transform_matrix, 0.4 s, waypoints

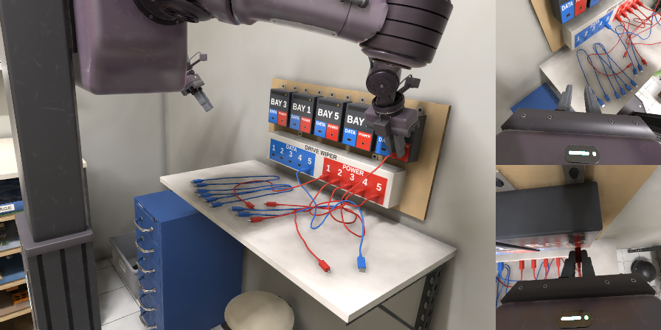R 623 -267 220, 50 0 -86, 0 -100 0, 11. L 452 357 239, 43 -43 -79, -71 -71 0, 23. Base. Camera -199 -737 453, 58 75 -31, 80 -59 5
right matrix: 0.865 0.001 0.503 0.623 0.001 -1.000 0.001 -0.267 0.503 0.000 -0.865 0.220; gripper: 0.011
left matrix: 0.560 -0.705 0.435 0.452 -0.557 -0.709 -0.433 0.357 0.613 0.001 -0.790 0.239; gripper: 0.023
base: 0.000 0.000 0.000

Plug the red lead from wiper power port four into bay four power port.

right matrix: 0.862 0.001 0.507 0.621 0.000 -1.000 0.002 -0.266 0.507 -0.002 -0.862 0.220; gripper: 0.000
left matrix: 0.559 -0.705 0.436 0.451 -0.556 -0.709 -0.433 0.358 0.615 0.000 -0.789 0.240
